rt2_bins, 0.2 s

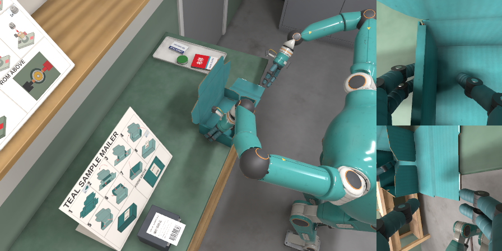R 469 -248 44, 26 73 -63, -7 -64 -77, 54, tips 0 -36 146, 12 35 147, -12 35 146. L 599 95 26, 50 7 -86, -14 -98 -16, 48, tips 0 33 146, 12 -33 147, -12 -33 147. Base. Camera 338 827 1199, 26 -51 -82, -91 -41 -4

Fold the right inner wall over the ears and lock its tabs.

0 134 139 112 128 128 129 144 128 128 128 128 128 128 128 128 128 128 128 128 128 128 128 138 128 128 128 128 128 128 128 128 128 128 128 128
